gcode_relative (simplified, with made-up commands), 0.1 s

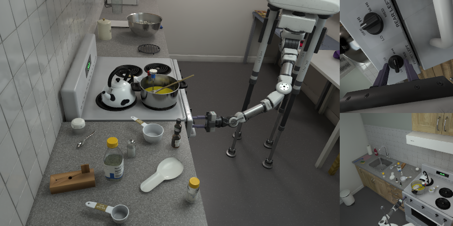R 896 -413 845, 44 -90 -1, 22 12 -97, 40. Base. Camera 2111 -170 1781, -77 -25 -58, -35 93 7

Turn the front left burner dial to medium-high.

G4 P0
